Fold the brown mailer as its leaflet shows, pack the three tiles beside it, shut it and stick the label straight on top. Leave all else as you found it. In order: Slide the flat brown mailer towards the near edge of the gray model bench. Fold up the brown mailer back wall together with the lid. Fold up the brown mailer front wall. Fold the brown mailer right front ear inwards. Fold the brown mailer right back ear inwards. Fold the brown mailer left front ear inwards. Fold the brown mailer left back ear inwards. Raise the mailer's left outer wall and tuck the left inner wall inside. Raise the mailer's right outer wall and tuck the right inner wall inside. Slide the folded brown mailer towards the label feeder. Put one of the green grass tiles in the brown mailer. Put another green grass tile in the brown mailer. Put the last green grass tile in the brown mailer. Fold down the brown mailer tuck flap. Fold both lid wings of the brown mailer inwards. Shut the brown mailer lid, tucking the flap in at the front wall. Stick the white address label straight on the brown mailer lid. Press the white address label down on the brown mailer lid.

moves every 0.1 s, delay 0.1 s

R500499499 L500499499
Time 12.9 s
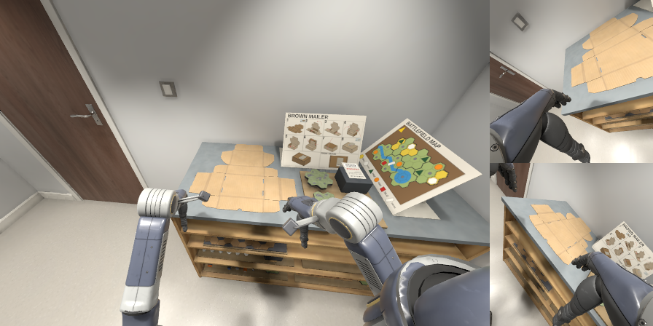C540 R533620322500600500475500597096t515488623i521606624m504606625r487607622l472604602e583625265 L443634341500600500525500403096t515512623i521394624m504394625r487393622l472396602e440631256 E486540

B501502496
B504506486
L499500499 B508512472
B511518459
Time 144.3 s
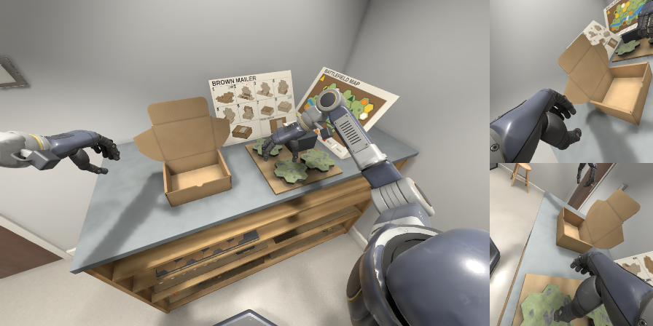C543 R527604370496600500400496506085t515495625i521595625m504595625r488596622l472596607e588587311 L404580337506597525478526406028t515475624i521431625m504432625r488431621l473429609e374586242 E481543

R524510499500506499500t501479492i500524492m500519495r500517495l500518489
R524511499500506498500t502475489i500527489m500522493r500521492l499519486
R520513500500504498500r500515493
R516515500500503499500t497491494m500511494r500509495
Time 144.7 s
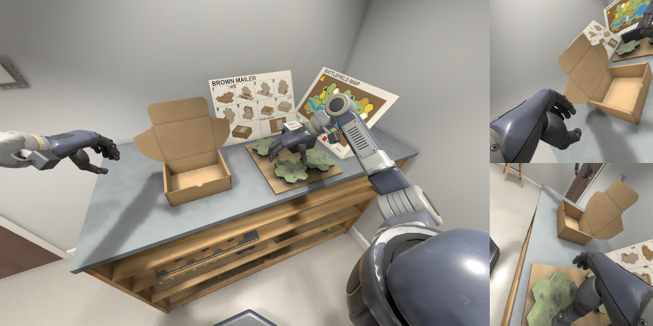C543 R536608370499600500401499513096t516481620i521612619m504611621r488612617l472611597e591589307 L404580337506597525478526406028t515475624i521431625m504432625r488431621l473429609e374586242 E481543

R512514499500503499500t498497497r500504498l500503497
R505513499l500503497
R501512499m500501500e500503498
R500512499
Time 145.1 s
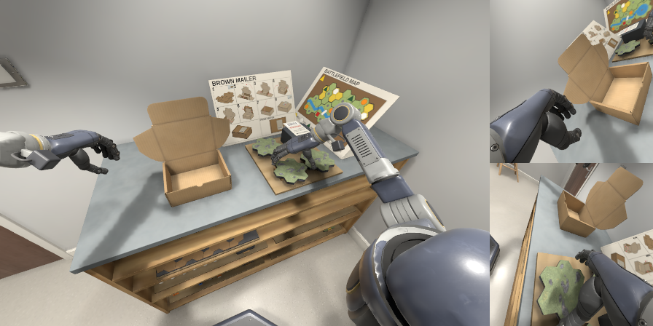C543 R541615370500600500401500517096t515473614i521621615m504621615r487622612l472615594e592593303 L404580337506597525478526406028t515475624i521431625m504432625r488431621l473429609e374586242 E481543

R500511499
R500509499
R500507499
hold
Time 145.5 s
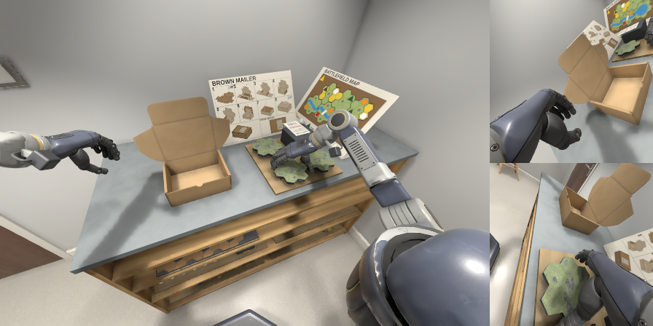C543 R541620370500600500401500517096t515474615i521621615m504621616r487622612l472615594e592595302 L404580337506597525478526406028t515475624i521431625m504432625r488431621l473429609e374586242 E481543

hold
hold
Rt495502502i501497502m500497503
Rt495509505
Rt495512506i501497502
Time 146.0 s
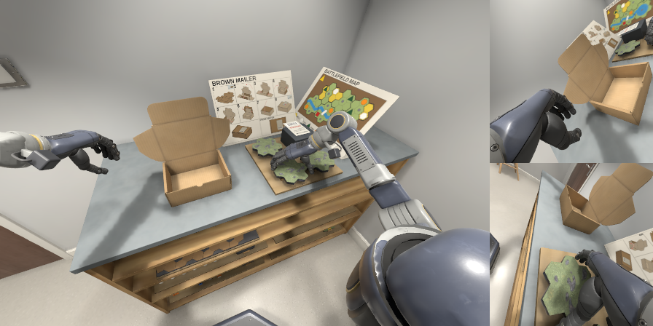C543 R541621370500600500401500517096t513475615i521619616m504620617r487622612l472615594e592595302 L404580337506597525478526406028t515475624i521431625m504432625r488431621l473429609e374586242 E481543

Rt494510504i500497502m500497503
Rt494507502i500497502
Rt494505501i500497502m500497503
Rt494504500i500497502m500497502
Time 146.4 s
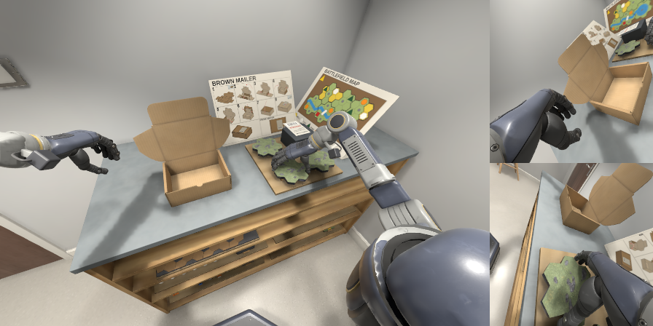C543 R541621370500600500401500517096t505486620i522616618m504617621r487622612l472616594e592595302 L404580337506597525478526406028t515475624i521431625m504432625r488431621l473429609e374586242 E481543

Rt494502500i500497502m500496503
Rt494501499i500497502m500496502
Ri500497502m500495502
Rt496498498i500497502m501494502
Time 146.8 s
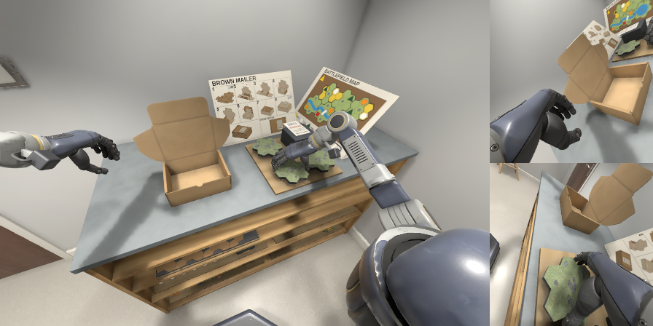C543 R541621370500600500401500517096t498489620i521613620m504614624r487622612l472616594e592595302 L404580337506597525478526406028t515475624i521431625m504432625r488431621l473429609e374586242 E481543

Rt498498499i500497502m501494502
Rt499498499i500497502m501494502
Ri500497502m500494502
hold
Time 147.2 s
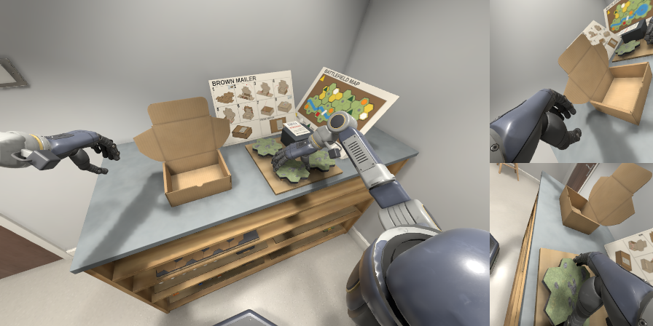C543 R541621370500600500401500517096t496486618i521610622m505610625r487622612l472616593e592595302 L404580337506597525478526406028t515475624i521431625m504432625r488431621l473429609e374586242 E481543

Ri500497501m499495501
Ri500498501m498497500
Rm498499500
Ri500498501
Ri500498501
Ri501498501
Ri501498501
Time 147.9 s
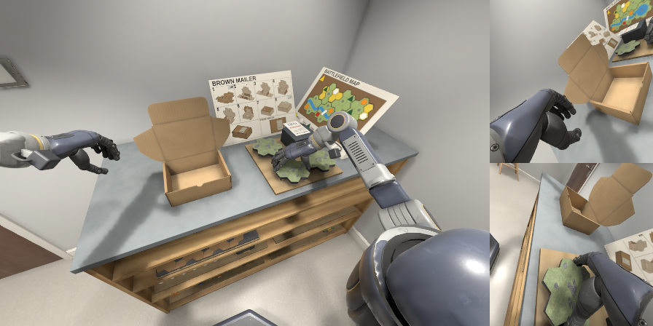C543 R541621370499600500401499517096t496485618i522609623m504610625r487622612l472616593e592595302 L404580337506597525478526406028t515475624i521431625m504432625r488431621l473429609e375586242 E481543

R501499499
R501498499
R500496499
R500494499
R500494499i499501500m501500500
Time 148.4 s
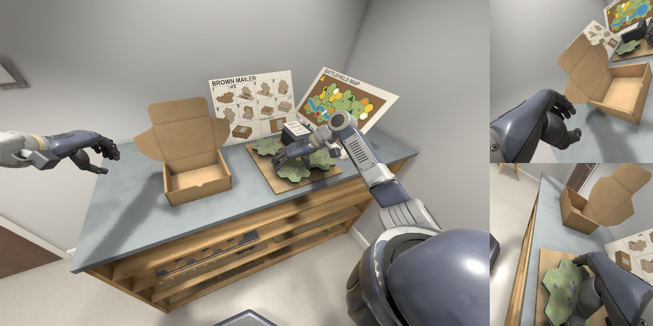C543 R541620370500600500401500517096t496485618i522608623m503610625r487622612l472616593e592595302 L404580337506597525478526406028t515475624i521431625m504432625r488431621l473429609e374586242 E481543

R500496499i498502499m502500499
R500497499
Ri500502499m501500500
hold
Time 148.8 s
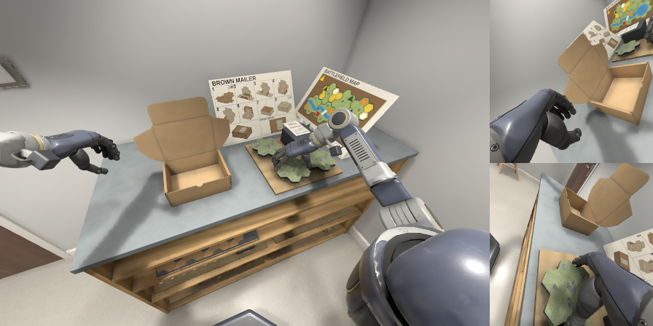C543 R541618370500600500401500517096t496486618i520608623m505610624r487622612l472617593e592594302 L404580337506597525478526406028t515475624i521431625m504432625r488431621l473429609e374586242 E481543

Rm499500501
Ri501502499
R499500499t500499500
R495500499
R491501499i500502499
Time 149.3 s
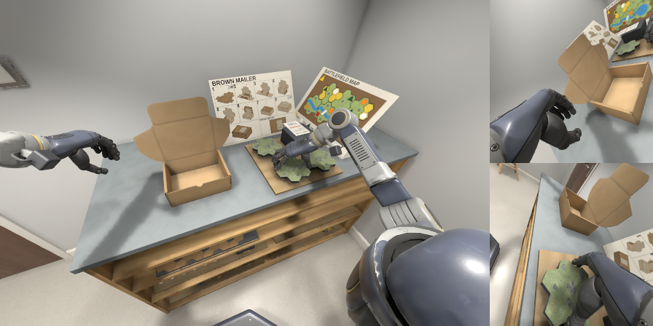C543 R540618370500600500401500517096t496485618i521606624m504610625r487622612l472617593e592594302 L404580337506597525478526406028t515475624i521431625m504432625r488431621l473429609e374586242 E481543

R489501499t501501500
R489502499i500502499
R490503499
R491504499
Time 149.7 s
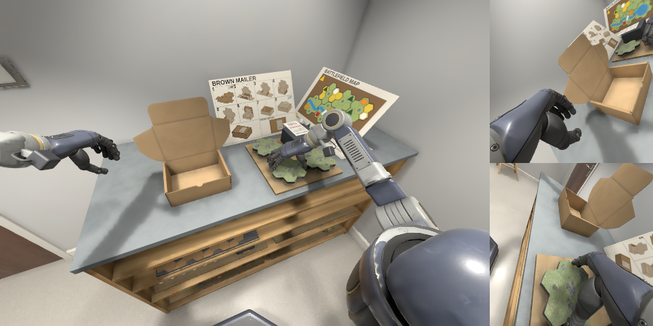C543 R536619370500600500401500517096t496484618i521605624m504610625r487622612l472617593e590595304 L404580337506597525478526406028t515475624i521431625m504432625r488431621l473429609e374586242 E481543

R495504499t500501501i500502499
R499503499
hold
hold
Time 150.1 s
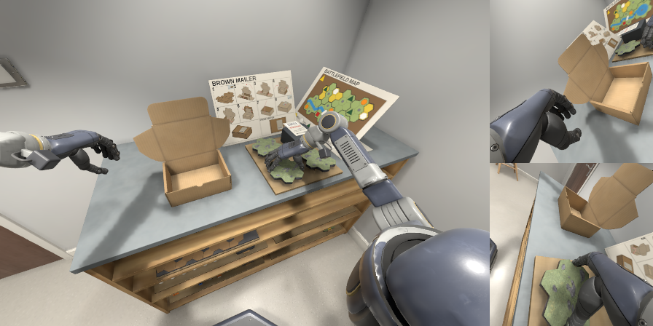C543 R534621370500600500401500517096t496483617i521604625m504610625r487622612l472617593e589596304 L404580337506597525478526406028t515475624i521431625m504432625r488431621l473429609e374586242 E481543

hold
Rt500501501i500501500l500501500
Rt500499500
Rt500498498i500502499m500502499r500502499l500501499
Rt500495497i500503499m500504498r500504497l500503497
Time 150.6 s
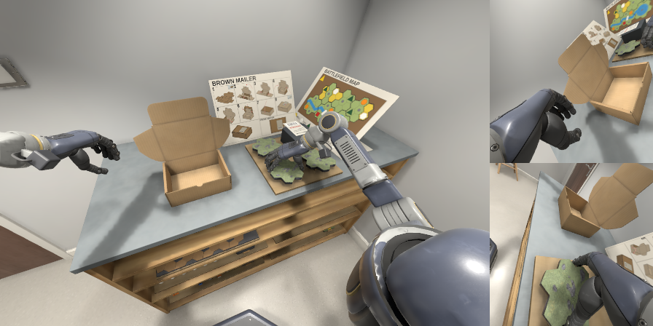C543 R534621370500600500401500517096t496483618i521605624m504610625r487622612l472617593e589596304 L404580337506597525478526406028t515475624i521431625m504432625r488431621l473429609e374586242 E481543

Rt500495497i500504498m500505497r500505496l499504496
Rt506491496i500514492m500511491r500507494l498507491
Rt511491496i500515490m500508492r500506495l498506493
Rt513494498i500514490m500508493r500504496
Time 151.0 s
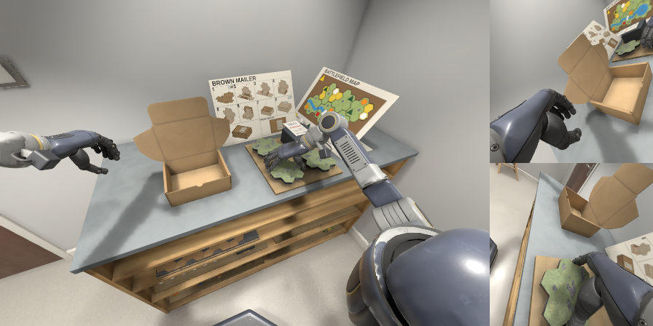C543 R534621370500600500401500517096t497477615i521609623m504616622r487627608l471621588e589596304 L404580337506597525478526406028t515475624i521431625m504432625r488431621l473429609e374586242 E481543

Rt511497500i500503496l500500501
Rt510499500i500503497r500498501l501497504
Rt504500499r500496504l502495506
Rt503500499r500494505
